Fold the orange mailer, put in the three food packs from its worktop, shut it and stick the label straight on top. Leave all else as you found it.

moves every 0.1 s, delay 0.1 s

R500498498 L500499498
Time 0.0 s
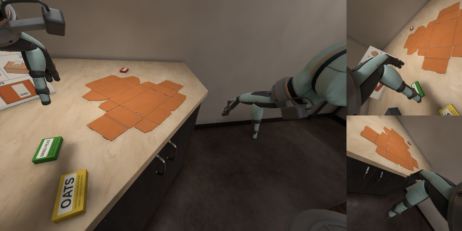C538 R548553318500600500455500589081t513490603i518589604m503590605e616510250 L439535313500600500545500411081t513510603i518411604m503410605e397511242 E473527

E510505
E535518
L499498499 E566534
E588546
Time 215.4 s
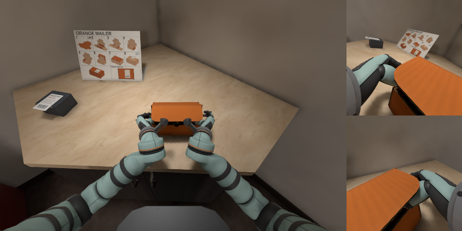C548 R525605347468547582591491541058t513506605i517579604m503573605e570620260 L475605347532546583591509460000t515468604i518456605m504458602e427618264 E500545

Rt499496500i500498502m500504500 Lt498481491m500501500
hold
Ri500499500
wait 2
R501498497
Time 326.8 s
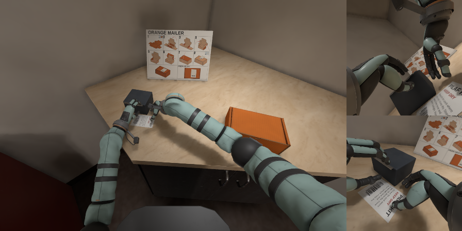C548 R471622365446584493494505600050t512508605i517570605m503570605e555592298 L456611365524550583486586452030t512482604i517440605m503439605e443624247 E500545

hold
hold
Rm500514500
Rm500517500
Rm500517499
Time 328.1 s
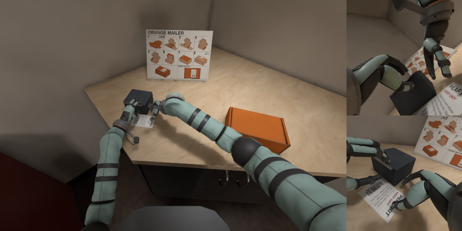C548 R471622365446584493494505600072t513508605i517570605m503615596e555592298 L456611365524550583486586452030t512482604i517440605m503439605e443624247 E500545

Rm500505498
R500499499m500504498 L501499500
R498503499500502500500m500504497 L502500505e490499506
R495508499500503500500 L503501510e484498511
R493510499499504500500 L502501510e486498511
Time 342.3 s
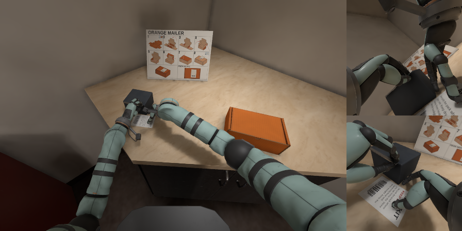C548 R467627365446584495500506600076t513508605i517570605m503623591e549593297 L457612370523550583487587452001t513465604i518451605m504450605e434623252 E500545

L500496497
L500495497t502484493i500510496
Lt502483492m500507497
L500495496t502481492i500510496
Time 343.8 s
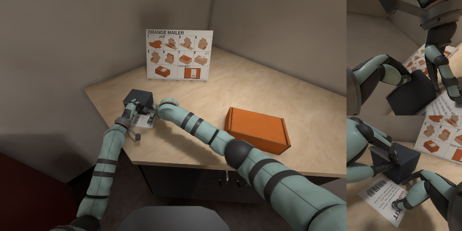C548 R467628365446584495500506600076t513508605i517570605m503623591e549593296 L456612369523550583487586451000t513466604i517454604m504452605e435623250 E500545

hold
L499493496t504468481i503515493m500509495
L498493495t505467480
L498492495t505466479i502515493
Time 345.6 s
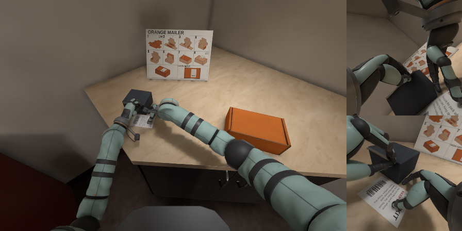C548 R467628364445584495500506600076t513508605i517570605m503623591e549593295 L456611369523551583486586451000t514466604i517456604m503454604e435623249 E500545

hold
L499492495501500500500
hold
hold
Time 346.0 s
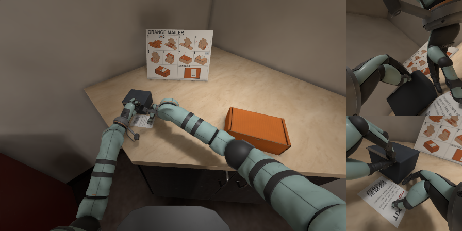C548 R467628364445584495500506600076t513508605i517570605m503623591e549593295 L456611368523550583486586452000t514466604i517456604m503454604e434623249 E500545

R500498497 L499492495
R499498496
R498498495 L498491495
Lt504460472m501508496e497500502
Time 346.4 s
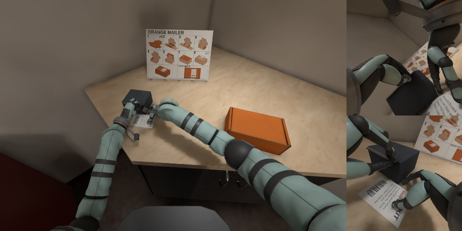C548 R467628364445584495500506600076t513508605i517570605m503623591e549593295 L456611368523550583486586452000t514466604i517456604m503454604e434623249 E500545

R499499496
R500499497 L499492495
L499491495
hold
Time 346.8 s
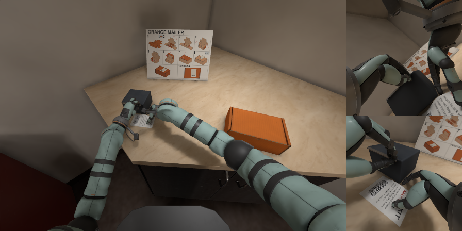C548 R466628364445584495500506600076t513508605i518571605m503623591e549593295 L455610368523550583486586452000t513466604i517456604m502455604e433623250 E500545

L499492495
hold
hold
hold
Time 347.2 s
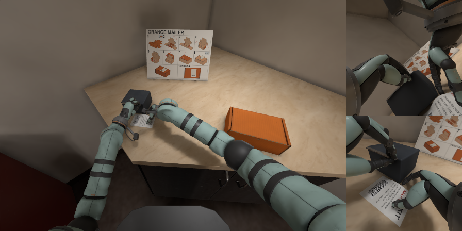C548 R466628364445584495500506600076t513508605i518571605m503623591e549593295 L455610368523550583487587452000t513466604i517456604m502455604e433623250 E500545

R500498495
R500498493 Lt504460471m502507497
R500497493i500499500
R500496494
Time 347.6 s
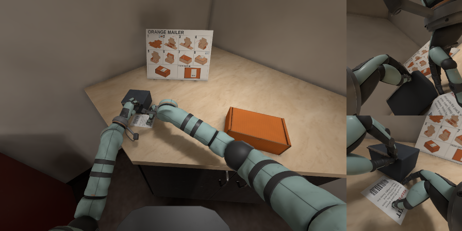C548 R466628363445584495500506600077t513508605i518571605m503623591e549594295 L455610368523550583487587452000t513466604i517455604m503455604e433623249 E500545

R500495495
R500495495 Lt504460470m500509495
R500497495 Lt508471479i499522487m500512494
R500499496
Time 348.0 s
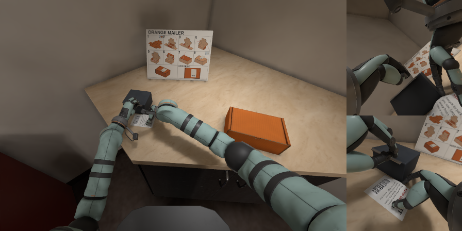C548 R466626362446584495500506600077t513508605i518573605m503623591e549594296 L455608368523550584487587452000t511456600i517457603m504454604e434623250 E500545

R500499497
R500498497
R500497497
hold
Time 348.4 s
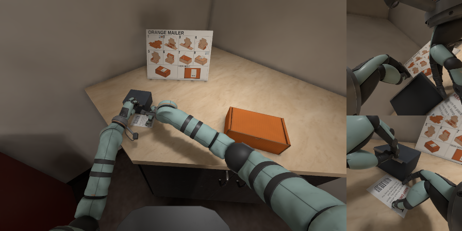C548 R466627361446584495500506600076t513508605i518571605m503623591e550595295 L455608368523550583487587452000t511456601i517460602m504455604e434623250 E500545

Lt507474481i499516490m501511494
Lt505480487i500512494m500508496
Lt503486492i500507497m498505498
Lt502494496i502503500m497503499
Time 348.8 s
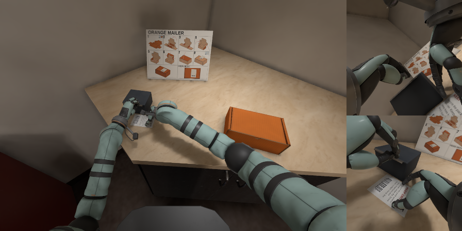C548 R466626361446584495500506600076t513508605i518571605m503623591e550595295 L455608368523550583487587452000t511456601i517460603m506454605e434623251 E500545

Lt502498498i502500501m500502500
R502498502 L498501496500497500500t501504500i501497502m500499501
R503498505 L495504494500494500500t500513502i501491502m500494501
R503498506 L489504496500494500500t500519502i500486502m499491501
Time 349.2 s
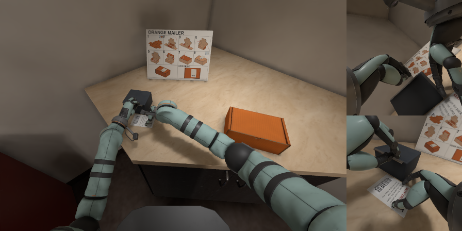C548 R466626361446584495500506600076t513508605i518571605m503623591e550595295 L454609368522550584487587452000t511458600i520458605m503454605e435623250 E500545

R503499505 L483503500500496500500m500492501
R502501505 L476503504500498500500t500510501
R501501505 L471502507t500504501i499498500m501499500
L475501508t501501501
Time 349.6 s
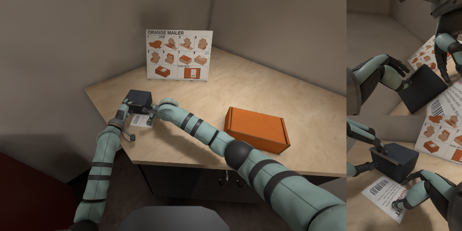C548 R467627364445584495500506600076t513508605i518571605m503623591e549593296 L446611368516550585491587451018t511475602i520445606m502445606e432624249 E500545

L483499509t501500501
L490498510
L494498510i499501499m500500499
L497498508t501499501
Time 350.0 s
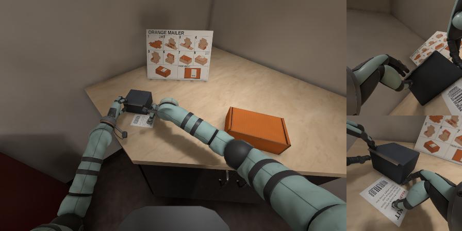C548 R467627365446584495500506600076t513508605i518571605m503623591e549593296 L438612373516550585491587451019t512477604i519444606m503445606e422621253 E500545

R501499499 L499498506
L500498504
L500498504
L501499506
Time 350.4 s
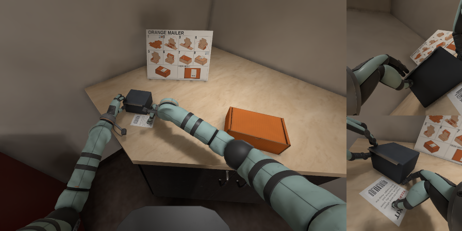C548 R467627365446584495500506600076t513508605i518571605m503623591e549593297 L437612376516550585491587451019t513477605i518446605m503445605e419619256 E500545

L501499505
L502499499
L503499492t500498499
L505499486t500498499
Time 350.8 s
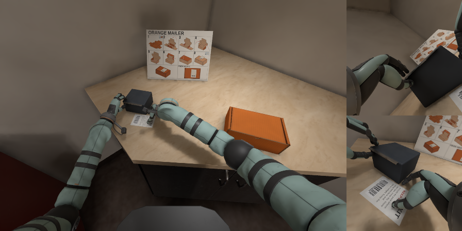C548 R467627365446584495500506600076t513508605i518571605m503623591e549593297 L436612377516550585491586451019t513477605i518446605m503445605e419619257 E500545

L508498484t500499500
L515497487501502500500t500501500
L523498490500503500500
L525498493500503500500
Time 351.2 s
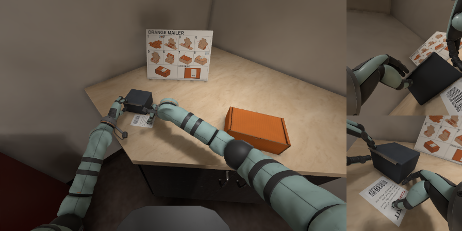C548 R467627365446584495500506600076t513508605i518571605m503623591e549593297 L440612371517550585490587451018t513475604i518446605m503445605e422621251 E500545

L525499493500503500500
L526499492500503500500
L524498493500503500500
L515497495
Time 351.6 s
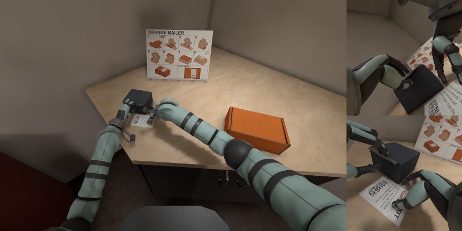C548 R467627365446584495500506600076t513508605i518571605m503623591e549593296 L451612368521550584488587451019t513476604i518446605m503445605e429623249 E500545

hold
hold
hold
hold
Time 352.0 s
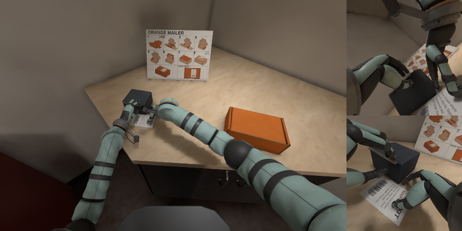C548 R467627365446584495500506600076t513508605i518571605m503623591e549593297 L455612367522550584487587451019t513476604i518446605m503445605e432623249 E500545

L502499502
L503499505
L503499506
L503499505
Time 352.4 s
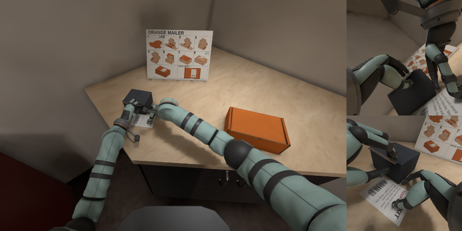C548 R467627365446584495500506600076t513508605i518571605m503623591e549593297 L455612369522550584487587452019t513476604i518446605m503445605e432623250 E500545

hold
L501498500
hold
hold
Lt500498500i500503500m500503500
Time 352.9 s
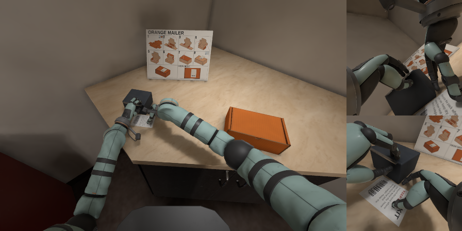C548 R467627365446584495500506600076t513508605i518571605m503623591e549593296 L456612370522550584487587451019t513476604i518446605m503445605e432623252 E500545

L501498499t500496500i500505500m500505500
Li500505500m500505500
Lt500497500i500506500m500505500
Lt500497501i500501500m500505500
Lt500497501m501500500
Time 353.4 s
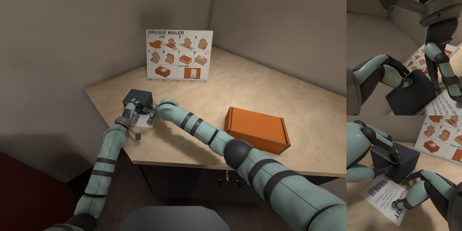C548 R467627365446584495500506600076t513508605i518571605m503623591e549593296 L456612370522550584487587452010t513473604i518450606m503450606e432623252 E500545

Lt500496500m500499499
Lt500494499m500499499
Lt500494500
Lt500495500
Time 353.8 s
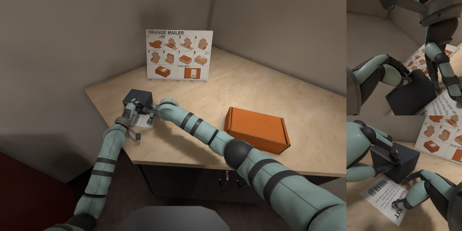C548 R467627365446584495500506600076t513508605i518571605m503623591e549593296 L456612370522550584487587451007t513468605i518449606m503449605e432623252 E500545

Lt500494498i499507498m500503499
hold
Lt500493497i499508498m500505499
hold
Lt501493498
Lt501492497
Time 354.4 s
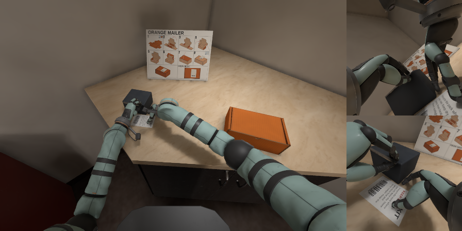C548 R467627365446584495500506600076t513508605i518571605m503623591e549593297 L456612370522550584487587452002t513466604i517452606m503450605e432623252 E500545

Lt501490496i500507497
hold
Lt501489496i500509497m501505498
Lt501488496
Lt501487495i499510497
Lt501486494i499510496m500506497
Lt501485494i499511496
Lt502484493i499512495
R500499498 Lt502483493m500507497
L500498498t502482492i498513495
R500499498 L500497498t502481492
